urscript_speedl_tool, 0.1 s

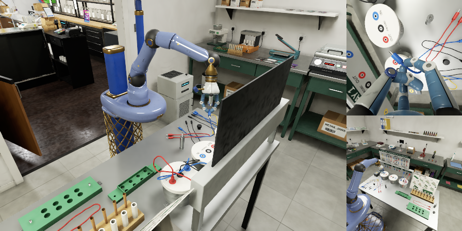R 196 549 965, 0 96 -29, 6 29 96, 15, tips 0 28 102, 8 2 143, -9 2 143. Base. Camera 794, 1 51 86, 100 -2 0

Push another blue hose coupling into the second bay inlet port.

speedl(in_tool([-0.018, -0.132, 0.074, 0.38, 0.02, -1.29]), a=5)
rq_move(255)
set_thumb([0.000, 0.000, 0.000])
set_index([0.000, 0.000, 0.000])
set_middle([0.000, 0.000, 0.000])
set_base([0.000, 0.000, 0.00])
